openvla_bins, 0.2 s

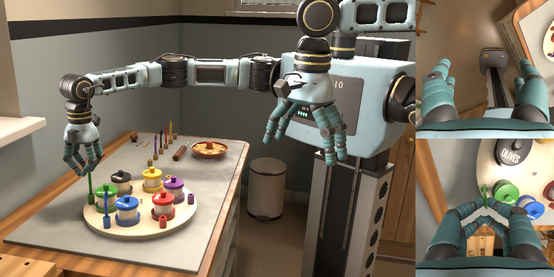R -331 83 1003, -2 95 33, 98 8 -19, 0, tips 19 -7 130, 19 9 131, -19 5 130, -19 -5 130. L 172 12 667, -2 94 33, -67 -25 69, 112, tips 19 66 131, 19 -66 131, -19 -66 131, -19 66 131. Base. Camera 561, 2 -94 -33

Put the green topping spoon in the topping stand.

128 137 132 128 128 128 0 128 128 128 128 128 128 128 128 128 128 128 128 128 128 128 128 128 128 255 128 128 128 128 128 128 128 128 128 128 128 128 128 128 128
